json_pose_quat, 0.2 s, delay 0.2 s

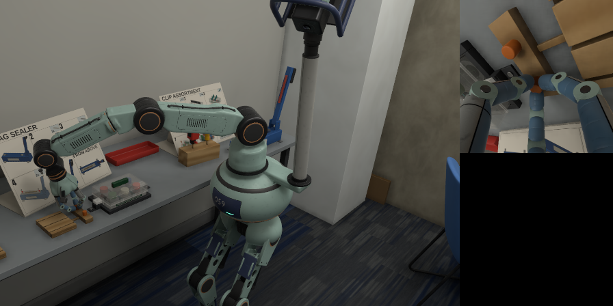R 499 -335 35, -36 0 -93, 47 -87 -18, 8, tips 0 -12 146, 10 6 145, -11 7 146. Base. Camera 1166 918 920, -69 -58 -43, -67 74 8
{"arm": {"position": [0.499, -0.335, 0.035], "rotation": [0.048, -0.950, -0.255, 0.177], "gripper": 0.008, "thumb": [0.000, -0.012, 0.146], "index": [0.010, 0.006, 0.145], "middle": [-0.011, 0.007, 0.146]}, "base": [0.000, 0.000, 0.000]}

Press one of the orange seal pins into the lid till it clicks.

{"arm": {"position": [0.498, -0.335, 0.054], "rotation": [0.044, -0.949, -0.259, 0.174], "gripper": 0.015, "thumb": [0.000, 0.010, 0.132], "index": [-0.014, -0.008, 0.126], "middle": [0.016, -0.010, 0.124]}}
